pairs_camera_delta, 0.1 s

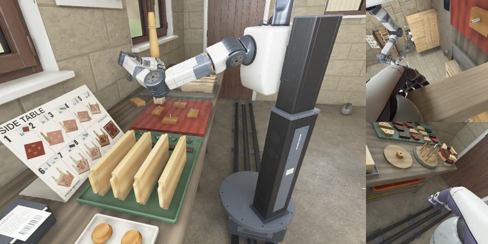R 551 -535 1420, 3 88 47, -37 -43 82, 96, tips 15 -12 123, 21 106 124, 4 106 125, -13 107 122, -28 104 102. L -166 -322 1214, 23 -4 97, -97 -9 22, 73, tips 15 -3 125, 21 -91 126, 4 -91 126, -12 -91 122, -27 -91 109. Base. Camera 1284, -3 -88 -47

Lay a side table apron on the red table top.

R: position x=+0 y=+0 z=-1 | L: position x=-10 y=+3 z=-44 rotation rx=-0.2 ry=+0.0 rz=-0.1 grip=-1 thumb thumb_x=+0 thumb_y=+0 thumb_z=+0 index index_x=+0 index_y=+0 index_z=+0 middle middle_x=+0 middle_y=+0 middle_z=+0 ring ring_x=+0 ring_y=+0 ring_z=+0 little little_x=+0 little_y=-1 little_z=+0 | base forward=+0 left=+0 turn_left=+0.0
